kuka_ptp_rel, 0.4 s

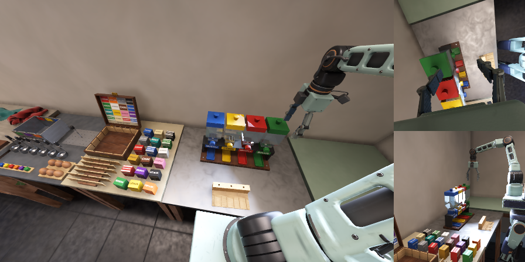R joints 72 32 66 96 149 -72 -90, 469 -204 414, 2 -1 -100, -100 -1 -2, 100. Torso joints 435. Base. Camera -2 148 831, 67 10 -74, 15 -99 0

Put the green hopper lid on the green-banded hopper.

PTP_REL {A1 3.55, A2 -1.38, A3 2.60, A4 2.87, A5 0.50, A6 0.85, A7 -0.09}
